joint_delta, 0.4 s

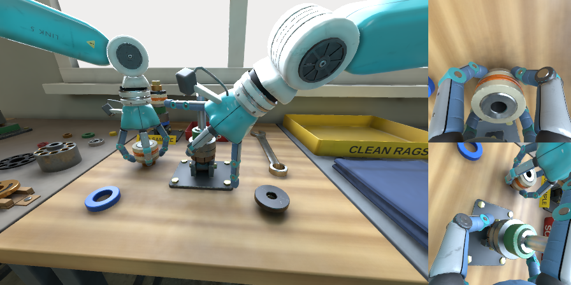R joints 79 40 -80 114 53 -45 130, 436 36 82, 31 62 -72, 89 -45 0, 74, tips 0 -20 123, 97 0 108, 0 68 123, -97 0 108. L joints 87 44 -90 86 -86 72 87, 509 173 23, -1 0 -100, 88 48 -1, 48, tips 0 29 122, 31 0 122, 0 -32 123, -31 0 122. Torso joints 385. Base. Camera 170 1 211, 91 1 -41, 1 -100 0

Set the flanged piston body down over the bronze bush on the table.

R498498500498497500500494t500504500i499500500m500495500r501500501 L499499499499499499500485t500480491i470498486m500531486r530498486 B500500500
